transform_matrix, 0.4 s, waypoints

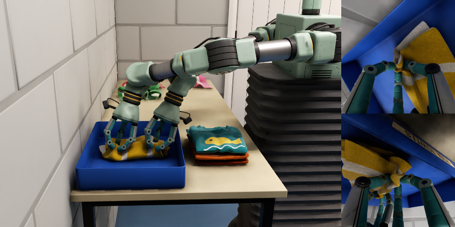R 591 245 49, 38 23 -89, -5 97 23, 18, tips 0 -23 144, 11 6 144, -13 7 145. L 715 246 49, 32 23 -92, 4 -97 -23, 17, tips 0 21 144, 11 -7 144, -13 -7 145. Base. Camera 582 1293 506, -4 -95 -31, -100 4 1
right matrix: -0.922 -0.049 0.383 0.591 0.044 0.972 0.229 0.245 -0.384 0.229 -0.895 0.049; gripper: 0.018; thumb: 0.000 -0.023 0.144; index: 0.011 0.006 0.144; middle: -0.013 0.007 0.145
left matrix: 0.945 0.043 0.324 0.715 -0.036 -0.972 0.234 0.246 0.325 -0.233 -0.917 0.049; gripper: 0.017; thumb: 0.000 0.021 0.144; index: 0.011 -0.007 0.144; middle: -0.013 -0.007 0.145
base: 0.000 0.000 0.000

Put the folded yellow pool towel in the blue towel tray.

right matrix: -0.922 -0.048 0.384 0.591 0.045 0.972 0.231 0.245 -0.384 0.230 -0.894 0.049; gripper: 0.047; thumb: 0.000 -0.032 0.147; index: 0.027 0.015 0.146; middle: -0.027 0.016 0.146
left matrix: 0.945 0.042 0.325 0.715 -0.037 -0.972 0.233 0.247 0.326 -0.232 -0.916 0.048; gripper: 0.050; thumb: 0.000 0.036 0.148; index: 0.027 -0.015 0.146; middle: -0.027 -0.016 0.147
